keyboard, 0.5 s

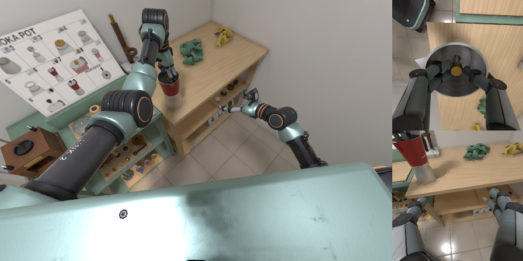R 168 513 430, -53 45 71, 80 1 60, 118, tips 0 -68 145, 12 67 146, -12 67 146. L -132 476 532, 0 100 0, -68 0 73, 19, tips 0 18 144, 12 -18 147, -12 -18 147. Base. Camera 1429, 0 88 47, 100 0 0

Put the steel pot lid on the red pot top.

L> r13 z2 thumb 0 0 -1
